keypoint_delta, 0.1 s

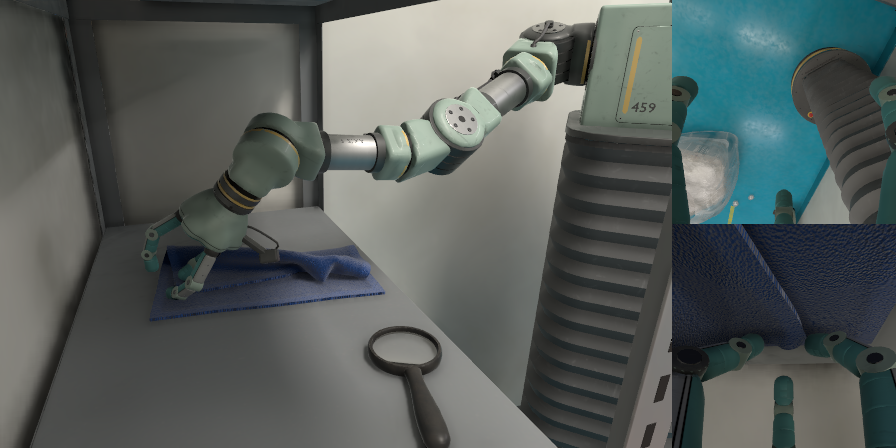R -234 298 605, -64 77 6, -40 -26 -88, 40, tips 0 -28 147, 24 14 147, -25 14 147. L 563 124 475, 0 100 0, -90 0 44, 142, tips 0 82 147, 71 -41 147, -71 -41 147. Camera 1275, 0 34 94, 100 0 0

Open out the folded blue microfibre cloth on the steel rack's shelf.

R502501500496498492503503508t500505500i496497500m505498500 L500500500501500500501500500
